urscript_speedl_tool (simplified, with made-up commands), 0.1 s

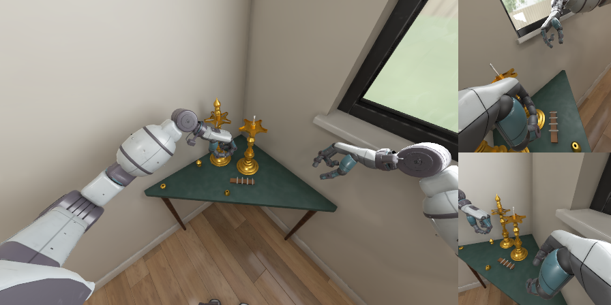R 347 497 360, -50 87 -6, -13 -1 99, 19, tips 22 30 153, 23 85 154, 9 54 92. L -18 567 489, 15 98 -9, -94 12 -32, 0, tips 25 -48 133, 28 -66 136, 9 -54 80. Base. Head 6 48. Camera 804, 0 74 67, 100 0 0

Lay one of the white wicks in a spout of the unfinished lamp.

right: speedl(in_tool([0.000, 0.000, 0.000, 0.00, 0.00, 0.00]), a=5)
right: rq_move(213)
right: set_thumb([0.000, 0.000, 0.000])
right: set_index([0.000, 0.000, 0.000])
right: set_middle([0.000, 0.000, 0.000])
left: speedl(in_tool([-0.071, -0.115, -0.183, 0.01, 0.08, -0.36]), a=5)
left: rq_move(255)
left: set_thumb([0.000, 0.000, 0.000])
left: set_index([0.000, 0.000, 0.000])
left: set_middle([0.000, 0.000, 0.000])
set_base([0.000, 0.000, 0.00])
set_head([0.00, 0.00])
